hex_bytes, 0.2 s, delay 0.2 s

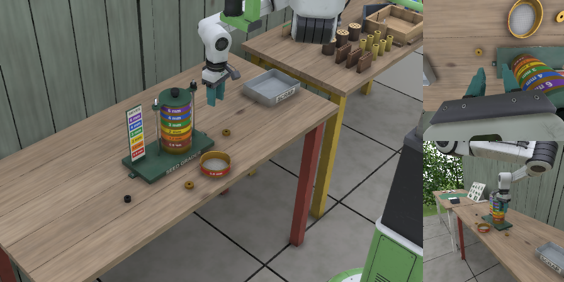R 28 1015 1531, 0 100 0, -58 0 -81, 38. Base. Camera 1201, 1 62 79, 100 -1 0

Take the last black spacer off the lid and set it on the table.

7088A66837EF811884993800800800
